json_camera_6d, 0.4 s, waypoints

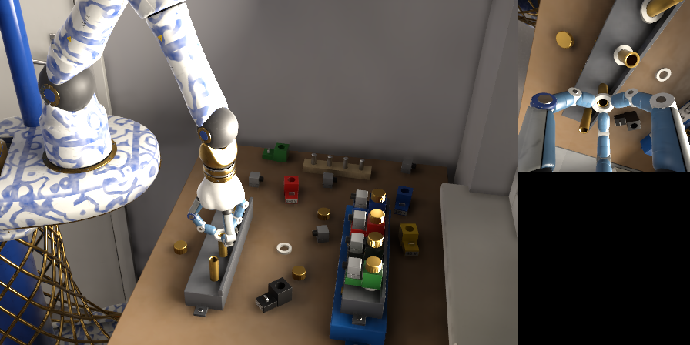R -72 125 1286, 1 82 58, 98 11 -16, 26, tips 0 -22 132, 17 10 132, -18 10 133. Base. Camera 1758, 0 -82 -58
{"arm": {"position": [-0.072, 0.125, 1.286], "rotation": [0.196, -0.567, 0.800, 0.981, 0.108, -0.164], "gripper": 0.026, "thumb": [0.000, -0.022, 0.132], "index": [0.017, 0.010, 0.132], "middle": [-0.018, 0.010, 0.133]}, "base": [0.000, 0.000, 0.000]}

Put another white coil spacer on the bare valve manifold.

{"arm": {"position": [-0.072, 0.126, 1.287], "rotation": [0.196, -0.567, 0.800, 0.981, 0.107, -0.165], "gripper": 0.011, "thumb": [0.000, -0.020, 0.131], "index": [0.013, 0.007, 0.129], "middle": [-0.013, 0.007, 0.129]}, "base": [0.000, 0.000, 0.000]}
